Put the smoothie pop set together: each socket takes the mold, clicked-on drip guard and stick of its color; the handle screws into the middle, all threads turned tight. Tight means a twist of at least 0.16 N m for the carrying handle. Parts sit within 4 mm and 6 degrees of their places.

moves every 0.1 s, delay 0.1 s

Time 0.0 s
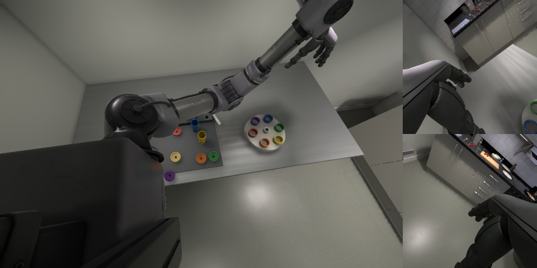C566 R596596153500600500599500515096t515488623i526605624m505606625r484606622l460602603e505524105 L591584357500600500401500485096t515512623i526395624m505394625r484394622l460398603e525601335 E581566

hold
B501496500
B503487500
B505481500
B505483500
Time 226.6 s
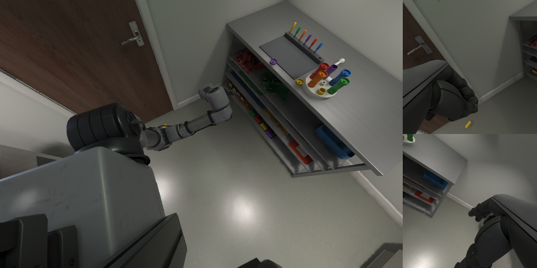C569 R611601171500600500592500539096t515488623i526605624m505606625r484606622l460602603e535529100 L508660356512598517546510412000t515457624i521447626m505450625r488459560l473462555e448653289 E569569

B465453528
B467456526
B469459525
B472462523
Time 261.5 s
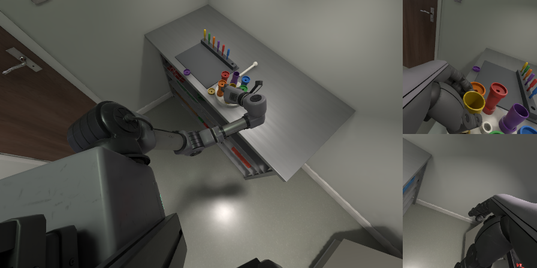C569 R617598176500600500593500536096t515488623i526605624m505606625r484606622l460602603e538526109 L548652374519565574597500474029t515476624i522432625m505431625r488457556l472460550e496643295 E569569

hold
hold
hold
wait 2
L499499499
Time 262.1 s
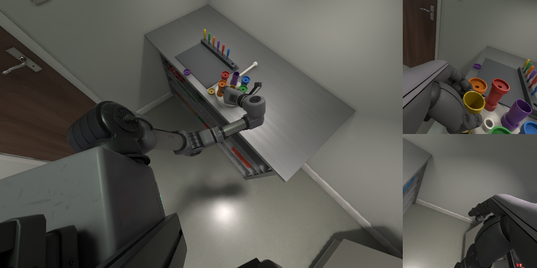C569 R617598176500600500593500536096t515488623i526605624m505606625r484606622l460602603e538526109 L548654374520566573597500474029t515476624i522432625m505431625r488457556l472460550e496643295 E569569

hold
hold
hold
L500501500
L500503500
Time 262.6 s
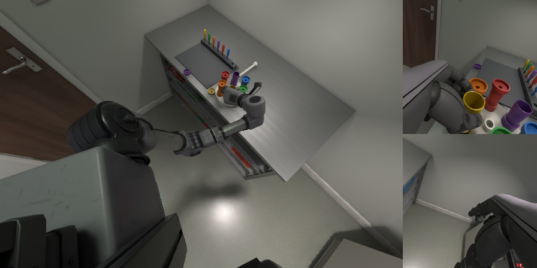C569 R617598176500600500593500536096t515488623i526605624m505606625r484606622l460602603e538526109 L547654374520565573597500474029t515476624i522432625m505431625r488457556l472460550e495644294 E569569

L500505501
L500505501
L500505501
L500506500
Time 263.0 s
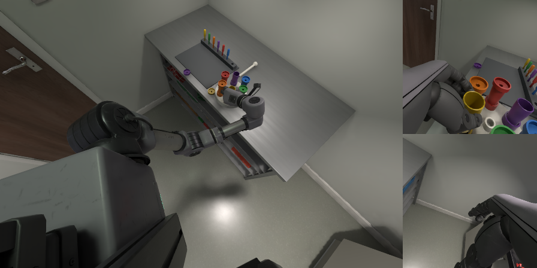C569 R617598176500600500593500536096t515488623i526605624m505606625r484606622l460602603e538526109 L547656374520565573597500474029t515476624i522432625m505431625r488457556l472460550e495644294 E569569

L500506500
L501505500
L501505500501500500500
L500506500
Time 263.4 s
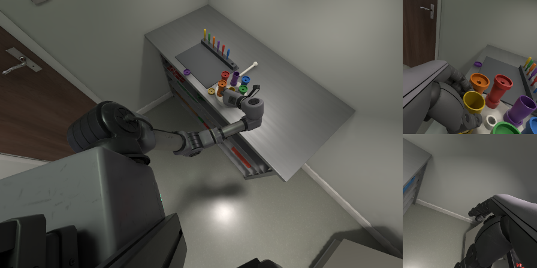C569 R617598176500600500593500536096t515488623i526605624m505606625r484606622l460602603e538526109 L548658374520565573597500474029t515476624i522432625m505431625r488457556l472460550e495644294 E569569

L499506500t501481495m500509497
L500505500
L500505500
L500506500
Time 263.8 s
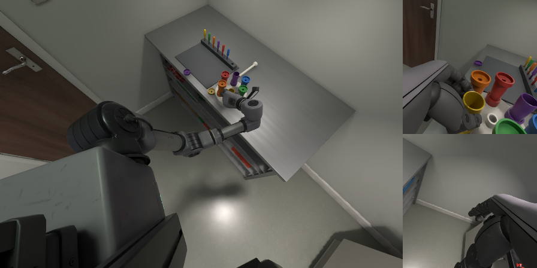C569 R617598176500600500593500536096t515488623i526605624m505606625r484606622l460602603e538526109 L548661374519565574597500474029t514476624i522432625m505431625r488457556l472460550e494644294 E569569

L500506500
L500506500
L500506500
L500505500
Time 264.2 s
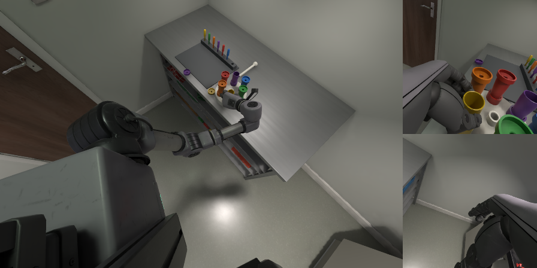C569 R617598176500600500593500536096t515488623i526605624m505606625r484606622l460602603e538526109 L548663374519565574597500474029t515476624i522432625m505431625r488457556l472460550e494644294 E569569

hold
L500500500
hold
hold
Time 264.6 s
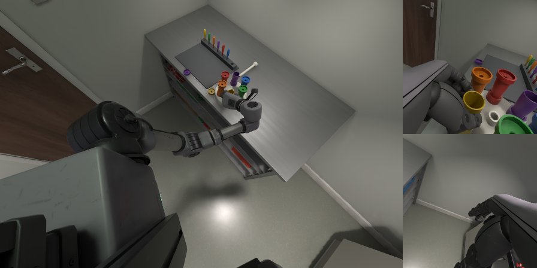C569 R617598176500600500593500536096t515488623i526605624m505606625r484606622l460602603e538526109 L548663374519565574597500474029t515476624i522431625m505431625r488457556l472460550e494644294 E569569

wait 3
L500500500t501488497i500506499m500506498
Lt500497500i500501500m500502500
Lt500501500i500499500m500499500
L500500500
Li500499500m500499500
Lt500501500i500499500m500499500
Lt500503500i500496500m500496500
Lt500508500i501493500m500492500r500501504l500501503
Lt500507500r500501505l500501504
